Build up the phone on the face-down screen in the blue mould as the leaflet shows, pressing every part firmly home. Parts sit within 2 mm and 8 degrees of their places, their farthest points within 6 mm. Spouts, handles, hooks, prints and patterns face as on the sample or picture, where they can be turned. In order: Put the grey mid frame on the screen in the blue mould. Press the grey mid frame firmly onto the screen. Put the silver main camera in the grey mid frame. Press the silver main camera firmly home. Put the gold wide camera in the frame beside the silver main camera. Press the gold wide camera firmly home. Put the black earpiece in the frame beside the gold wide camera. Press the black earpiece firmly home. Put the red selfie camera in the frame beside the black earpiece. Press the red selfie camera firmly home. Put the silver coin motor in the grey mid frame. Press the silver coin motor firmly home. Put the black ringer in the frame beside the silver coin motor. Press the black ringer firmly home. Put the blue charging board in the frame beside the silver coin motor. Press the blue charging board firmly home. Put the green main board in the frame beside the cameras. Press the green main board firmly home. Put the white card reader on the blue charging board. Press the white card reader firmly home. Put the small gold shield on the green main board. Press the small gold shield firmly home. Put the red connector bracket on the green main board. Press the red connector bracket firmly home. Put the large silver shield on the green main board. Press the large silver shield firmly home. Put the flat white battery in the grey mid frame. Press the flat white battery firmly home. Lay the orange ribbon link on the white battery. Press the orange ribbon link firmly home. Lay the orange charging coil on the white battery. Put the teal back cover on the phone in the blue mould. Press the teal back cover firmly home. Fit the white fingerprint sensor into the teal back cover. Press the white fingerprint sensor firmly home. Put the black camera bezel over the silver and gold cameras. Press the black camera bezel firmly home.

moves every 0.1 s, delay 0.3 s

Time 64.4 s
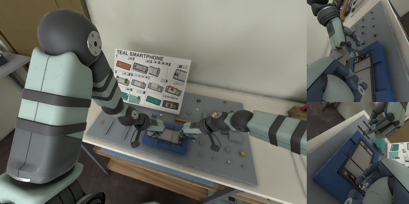C548 R540647324499600498409500541005t515527590i515552592m506536562r492534556e599561268 L507638323506600501403506475000t518463567i515460604m505464562r492467556e466527308 E522548

R542511494501507500500 L532511501502500491500
R529512496500505499500 L521511501502500493500
R517513497500503499500 L511511500502500496500
R507509498 L504507500501500498500
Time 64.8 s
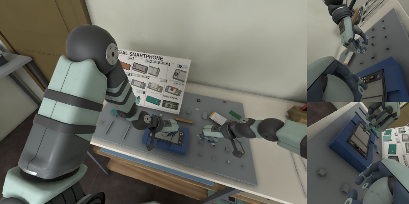C548 R562649322499600499414500551005t515527590i515552592m506536562r492534556e609562257 L524640324521598505406522475000t518463567i515460604m505464562r492467556e471534313 E522548

L500502499
hold
hold
hold
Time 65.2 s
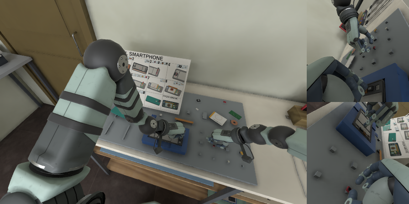C548 R571654320499600500417500555005t515527590i515552592m506536562r492534556e612564254 L531645325527596507407528476000t518463567i515460604m505464562r492467556e474542316 E522548

hold
R498499500
hold
hold
hold
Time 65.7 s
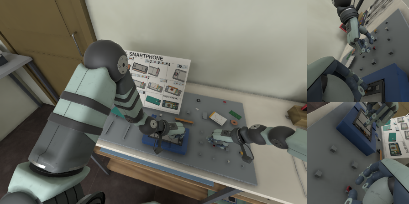C548 R571654320500600500417500555005t515527590i515552592m506536562r492534556e612564254 L531645325528596507407529476000t518463567i515460604m505464562r492467556e474542316 E522548

L498503500
L497506500
L497507500
L498507500
L498508499500501500500i499497501
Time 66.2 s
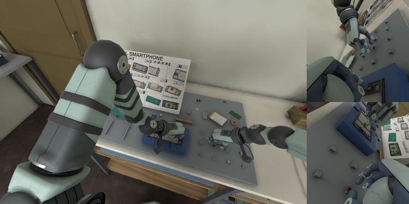C548 R571654321500600500417500555005t515527590i515552592m506536562r492534556e611564255 L531645325528596507407529476000t518463567i515460604m505464562r492467556e474542317 E522548

L498509499
L498511499
L498513499i500498501
R500500501 L498515499
